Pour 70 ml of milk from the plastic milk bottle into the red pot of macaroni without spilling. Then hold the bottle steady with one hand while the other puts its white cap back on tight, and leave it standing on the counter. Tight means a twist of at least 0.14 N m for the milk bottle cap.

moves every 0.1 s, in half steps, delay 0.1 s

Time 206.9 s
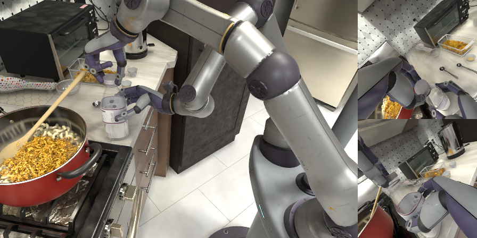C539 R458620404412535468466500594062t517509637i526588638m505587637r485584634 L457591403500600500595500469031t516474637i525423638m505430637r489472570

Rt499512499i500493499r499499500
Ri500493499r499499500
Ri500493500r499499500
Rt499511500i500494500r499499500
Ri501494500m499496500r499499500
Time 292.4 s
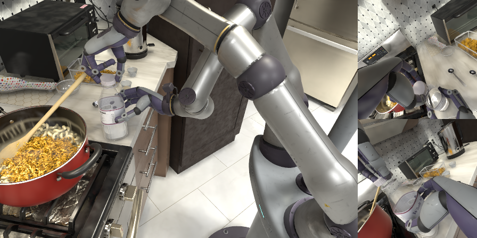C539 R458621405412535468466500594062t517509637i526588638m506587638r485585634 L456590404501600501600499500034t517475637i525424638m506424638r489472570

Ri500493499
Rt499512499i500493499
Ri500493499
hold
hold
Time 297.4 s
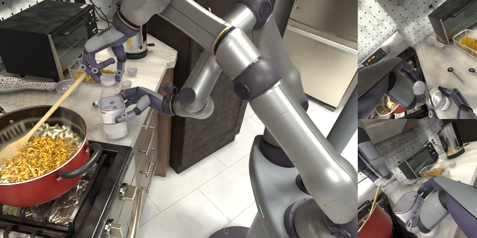C539 R458621405412535468466500594062t517509637i526588638m506587638r485585634 L456590404502600498600498496034t517475637i525424637m506424638r489472570

Rt498506500i501497500m500497499
Rt498507500i501496500 L500502500500502498500
Rt499509500i500495500 L498502502
Rt499512499i500493499m500495499
Rt499513499i500492499
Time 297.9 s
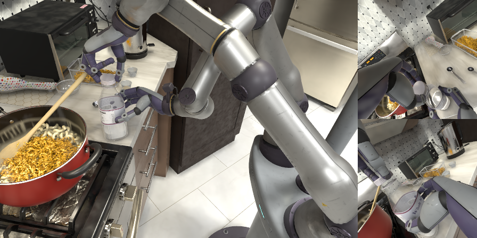C539 R458621405412535468466500594062t517509637i526588638m506587637r485585634 L456590404502600498600498494034t517475637i525424637m505424638r489472570

Ri500492499 Lt500479495i500509498
Ri500493499
Rt498509500i501495500m500496499
Rt498507500i501497500 L500502500500504500500
Rt499505500i501497500m500497500 L500502500500506500500
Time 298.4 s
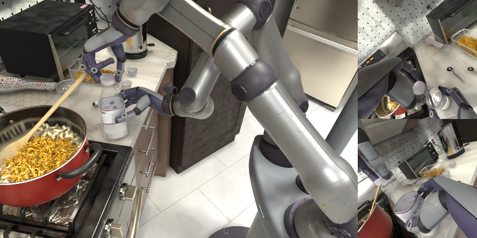C539 R458621405412535468466500594062t517509637i526588638m506587637r485585634 L456590404502600497600498493034t517475637i525424637m506424638r489472570

Rt499506500i500496500 L500502500500506498500
Rt499509500i500495500 L500502502500508498500
Rt499511500i500494500m500496499 L500504502500508498500
L500502500500508498500
Ri500493499m500495499 L500502502500508498500
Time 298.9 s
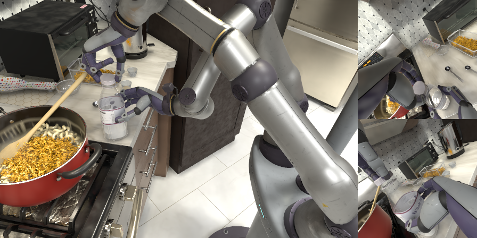C539 R458621405412535468466500594062t518509637i526588638m505587638r485585634 L456590404503600497599497486034t517475637i525424637m506424638r489472570

Rt498512499i500493499 L500504502500506498500
Ri500493499
L498502500
Rt498510500i500494500 Lt498479495i500509498
Rt498509500i500495500m500496499
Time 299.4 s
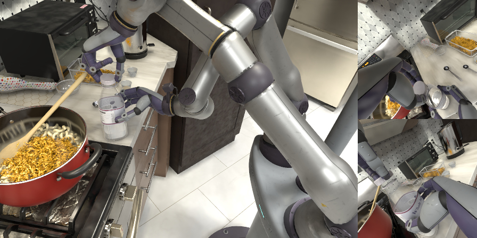C539 R458621405412535468466500594061t518509637i526588638m506587638r485585634 L456590404503600497599497484034t518475637i525424637m506425638r489472570

Rt498508500i501496500
Ri500495499
Rt498510499i500494499
Rt498512499i500494499 L500502500500498502500
L502502500502496502500
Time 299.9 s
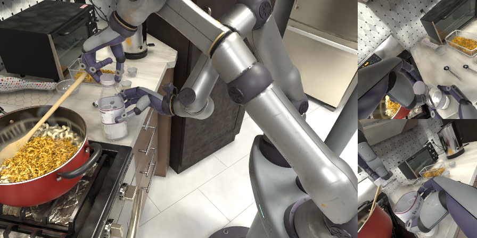C539 R458621405412535468466500594062t518509637i526588638m505587638r485585634 L456590404502600497599497485034t518475637i525424637m505425638r489472570

Ri500494500 L502500500504494504500
Rt498510500i500494500 L502500500504494504500t497479495i500508498
Rt498509500i500495500 L502500498502494504500
Rt498508500i501496500 L502500500502492504500
Rt499509500i501496500 L502500500504492504500
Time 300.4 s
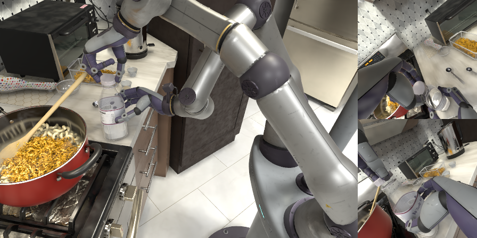C539 R458621405412535468466500594062t517509637i526587638m506586638r485585634 L456590404499600500600501492034t515474637i525424637m506424638r489472570

Rt499511499i500495499 L502500500504494502500
Rt499512499i500494499 L500498500502496502500t501480495i500508498
Ri500494499
Ri500495500
Rt499510500i501496500
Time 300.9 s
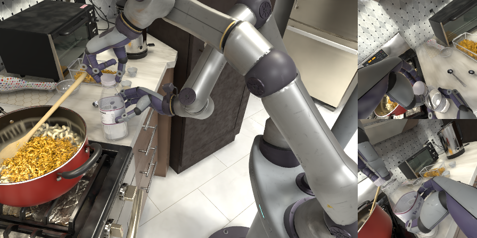C539 R458621405412535468466500594061t517509637i526587638m506587638r485585634 L456590404498600501600502496034t515474637i525424637m505424638r489472570

Rt499508500i501496500
Rt499507500i501496500m500497500 Lt501486497i500505499m500508497
Ri501496500 L500500500i500505499
Rt499509500i501496500 Li500505499
Ri501495500 Lt501486497i500506499
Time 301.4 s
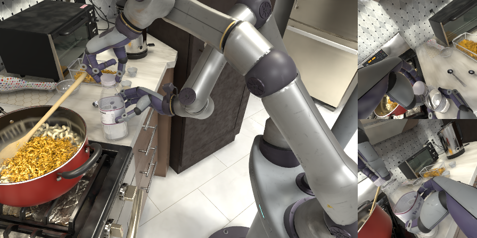C539 R458621405412535468466500594062t517508637i526588638m505587638r485585634 L456590404498600501600502495034t515475637i525424637m506423638r489472570

Rt499510500i501495500
Ri501495500 L498498500
Ri501495500
L498498500500498500500
L498498502498498498500
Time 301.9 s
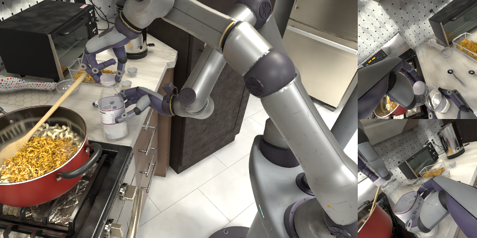C539 R458621405412535468466500594062t517509637i526588638m506587638r485585634 L456590404498600501600502496034t515475637i525424638m505423638r489472570

L498498502498500496500
L498500502496500496500t502485496i500506498
L498500500496500496500t502486497i500506498
Rt499508500i501495499 L500500502496500496500t502484496i500507498m500509497
Lt502482496m500510497
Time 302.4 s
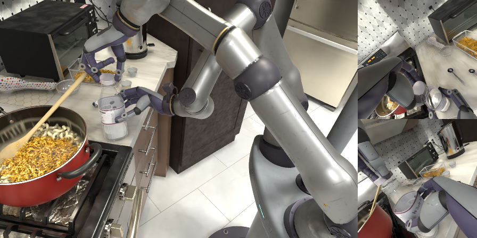C539 R458621405412535468466500594062t517509637i526588638m505587638r485585634 L456590404501600498600499496034t516475637i525424637m506424638r489472570

L502502500498500498500t502479495i500509498m500511496
Rt498511500i500494500m499496499 L500502498i500509498
Rt499512499i500494499m499495498 L498504502t502480495i500509498
Rt499514499i500493499 L500504500i500508498
Ri500493499
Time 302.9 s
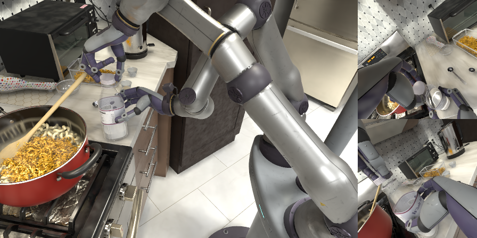C539 R458621404412535468466500594061t517509637i526587638m506586637r485585634 L456590404502600497600498496034t516475637i525424637m505424637r489472570

Rt499513499i500494499
Rt499511500i501494500
Rt499510500i501495500
Rt498508500i501496500m499497500
Ri501496500
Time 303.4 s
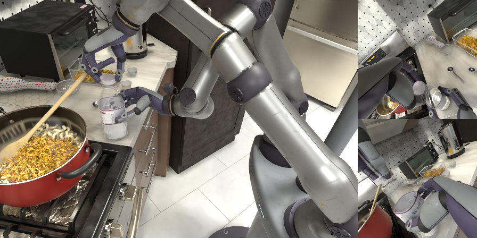C539 R458621404412535468466500594061t517509637i526587638m506586637r485585634 L456590404502600497600498496034t516475637i525424637m506424637r489472570

Rt499510500i501495500
Ri501495499m499496499
Rt499511499i501494499
Ri501494499
Rt499513499i501494500m499495499r500498500
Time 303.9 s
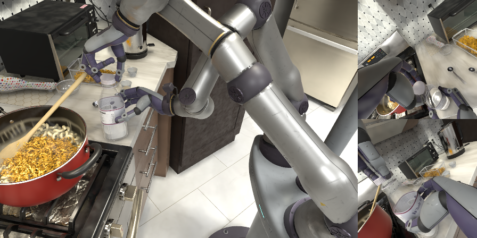C539 R458621405412535468466500594062t517509637i526587638m505586638r485585634 L456590404502600497600498496034t516475637i525424637m505424637r489472570

Rt499512500i501494500m499496499 L500500500502500502500
Rt499510500i501495500 L500498498504500504500
Rt499509500i501496500m499497499 L502496496506500504500
Rt499508500i501496500 L500496496508500504500
Ri501496500 L502496496508500506500
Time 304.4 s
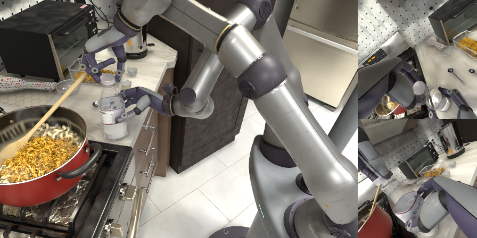C539 R458621405412535468466500594062t517509637i526587638m505587637r485585634 L456590404500600501600501496034t517475637i525424637m505424637r489472570

Rt499509500i501496500 L502498496508500506500
Rt499511499i501495499 L502500498508500504500
Rt499513499i501494499m499496499 L502502498506500502500
Ri501494499
Rt500512500i501495500 L498500500500500502500
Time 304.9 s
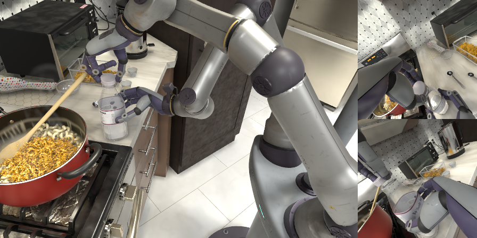C539 R458621404412535468466500594062t517509637i526587638m505586637r485585634 L456590403497600507600504496034t517475637i525424637m505424637r489472570

Rt500511500i501495500 L498500502
Rt500509500i501496500 L500500504
Ri501496500m499497500 L498500504
Ri501496500 Lt500479495m500510497
Rt499508500i501496500 L500500502
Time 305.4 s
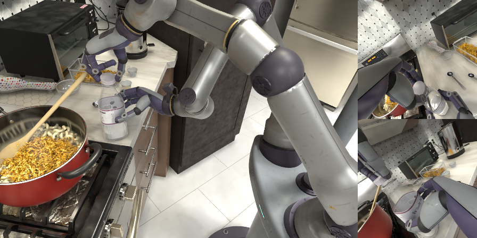C539 R458621405412535468466500594062t518509637i526588638m505587638r485585634 L456590404496600506600504496034t516475637i525424637m505424637r489472570

Ri501495499
hold
Rt499510500i501495500m499496499
Rt499511500i501494500
Rt499512500i501493500m499495499
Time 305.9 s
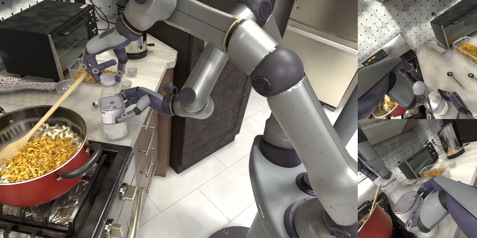C539 R458621405412535468466500594062t517509637i526588638m505587638r485585634 L456590404496600506600504496034t515474637i525424637m505424638r489472570

Ri501493499
Ri501493499r500497499
Ri501493499r500497499
L498502500
Rt499513499i501493500r500498500 L498502500498500498500
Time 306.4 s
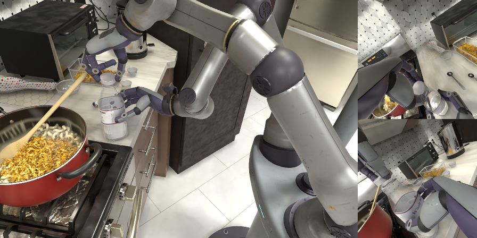C539 R458621405412535468466500594061t518509637i526587638m506586638r485584634 L456590404496600506600504496034t515474637i525424637m505424638r489472570

Ri501493500 L500502502496500498500
Ri501494500 L500504504496500498500
Rt498511499i501494499 L500502502494500496500t503480495i500508498m500511496
Rt498508500i501495500m499496499 L498502502494500496500
Rt498507500i501496500m499497499r500498500 L498502502496500498500
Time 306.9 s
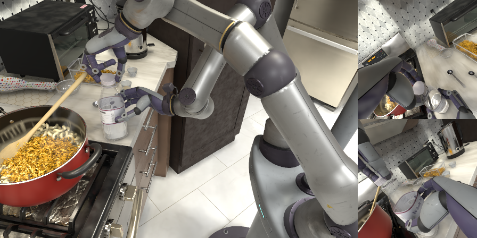C539 R458621405412535468466500594061t517510637i526588638m506587638r485585634 L456590404499600502600501496034t516474637i525424637m506424638r489472570

Rt499506500i501497500 L498502500496500498500
Rt499507499i501495499 L500502502494500498500
Rt499510499i500494499m500496499 L500502502494500498500
Rt499513499i500493499m500495499 L498502502496500498500
Rt498512500i500493500
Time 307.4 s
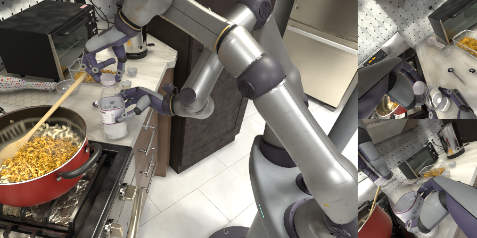C539 R458621405412535468466500594062t517509637i526588638m506587638r485585634 L456590404500600497600500496034t516475637i525424637m506424638r489472570

Rt498510500i500495500m500496499 L500504500
Rt498508500i501496500 L500504500
Rt498507500i501495499
Ri501495499
Rt498509499i500494499 L500504500
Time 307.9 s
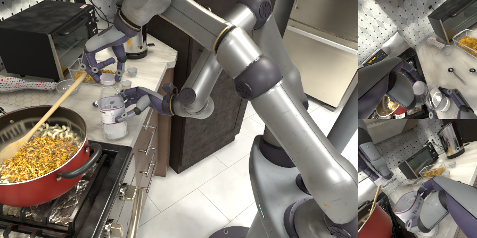C539 R458621405412535468466500594062t517509637i526588638m506587638r485585634 L456590405500600497600500496034t516475637i525424637m505424637r489472570

Rt498511500i500493500
Rt499512500i500493500m500495499
Ri500493500
Rt498511499i500493499
Ri500493499
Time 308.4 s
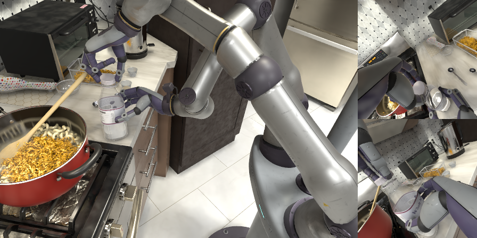C539 R458621405412535468466500594061t517509637i526588638m506587638r485585634 L456590405500600497600500496034t516475637i525424637m506424637r489472570

hold
hold
Rt498507500i501496500m500496499 L500504498500500502500
Rt499506500i501497500m500497499 L502502498502500506500
Rt499505500i501497500 L504502498504500508500
